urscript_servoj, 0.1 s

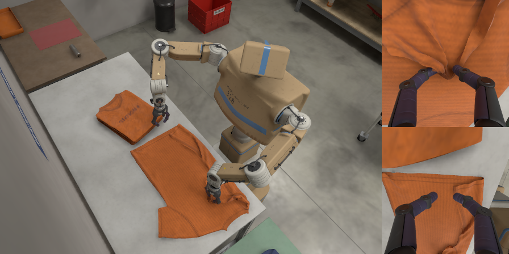R joints 99 41 -114 104 -71 2 -28, 377 -303 140, 0 0 -100, -100 0 0, 28, tips 0 -23 146, 0 22 147. L joints 86 16 -124 84 -54 -1 69, 392 195 31, 0 0 -100, 0 100 0, 26, tips 0 22 146, 0 -21 147. Torso joints 577. Base. Camera 888 606 1558, -36 -45 -82, -80 60 3
servoj([1.7222, 0.7150, -1.9860, 1.8172, -1.2363, 0.0272, -0.4903]) # right
rq_move(198) # right
set_thumb([0.000, -0.023, 0.146]) # right
set_index([0.000, 0.022, 0.147]) # right
servoj([1.5070, 0.2779, -2.1679, 1.4675, -0.9470, -0.0087, 1.2115]) # left
rq_move(202) # left
set_thumb([0.000, 0.022, 0.146]) # left
set_index([0.000, -0.021, 0.147]) # left
set_torso([0.577])
set_base([0.000, 0.000, 0.0000])

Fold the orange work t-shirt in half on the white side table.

servoj([1.5374, 0.2881, -2.1517, 1.4983, -0.9734, 0.0013, 1.2264]) # left
rq_move(201) # left
set_thumb([0.000, 0.021, 0.146]) # left
